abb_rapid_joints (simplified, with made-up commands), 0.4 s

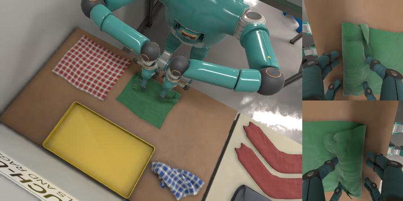R joints 123 55 -76 111 97 -86 -96, 467 -47 826, 3 6 -100, -100 1 -3, 66, tips 0 -42 145, 12 41 147, -12 40 146. L joints 136 55 -93 112 -77 74 82, 467 45 824, 5 -6 -100, 100 -1 5, 65, tips 0 42 145, 12 -40 146, -12 -41 147. Torso joints 310. Base. Camera 824 98 1669, -31 -10 -95, -49 87 7
T_ROB_R: MoveAbsJ [122.8,54.6,-75.8,111.1,97.0,-85.6,-95.7], v10, fine, tool0;
T_ROB_R: g_MoveTo 65.8;
T_ROB_R: Set_thumb [0.0,-42.3,145.1];
T_ROB_R: Set_index [11.5,40.6,146.6];
T_ROB_R: Set_middle [-11.5,40.4,146.4];
T_ROB_L: MoveAbsJ [135.8,55.3,-92.5,111.6,-77.2,73.8,82.1], v10, fine, tool0;
T_ROB_L: g_MoveTo 65.0;
T_ROB_L: Set_thumb [0.0,41.6,145.5];
T_ROB_L: Set_index [11.5,-40.3,146.4];
T_ROB_L: Set_middle [-11.5,-40.7,146.7];
Set_torso [310.2];
Set_base [0.0,0.0,0.0];

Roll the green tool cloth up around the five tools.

T_ROB_R: MoveAbsJ [122.0,54.5,-76.2,111.3,96.2,-85.0,-95.6], v20, fine, tool0;
T_ROB_R: g_MoveTo 66.3;
T_ROB_R: Set_thumb [0.0,-42.6,145.1];
T_ROB_R: Set_index [11.5,41.0,146.6];
T_ROB_R: Set_middle [-11.5,40.8,146.4];
T_ROB_L: MoveAbsJ [135.7,55.0,-93.7,111.7,-77.6,72.7,82.2], v20, fine, tool0;
T_ROB_L: g_MoveTo 65.6;
T_ROB_L: Set_thumb [0.0,41.9,145.5];
T_ROB_L: Set_index [11.5,-40.7,146.4];
T_ROB_L: Set_middle [-11.5,-41.0,146.7];
Set_torso [311.4];
